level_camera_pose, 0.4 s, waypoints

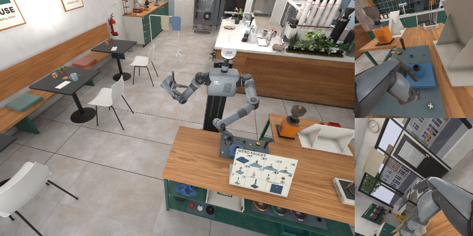R 49 799 1233, 86 -1 -51, -51 10 -86, 96, tips 17 -13 122, 29 106 123, 6 107 125, -18 107 121. L 455 1216 1023, -1 90 -43, -99 -7 -12, 14, tips 17 -25 124, 25 -67 125, 6 -44 75, -13 -40 67. Base. Camera 1315, 0 67 75, 100 0 0
R512700558586499449449510414096t500500500i500500500m500500500r500500500 L614804506499590457401493488014t500500500i500500500m500500500r500500500 B500500500

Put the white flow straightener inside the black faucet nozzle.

L604808508503579439406481471010t500497499i500505498
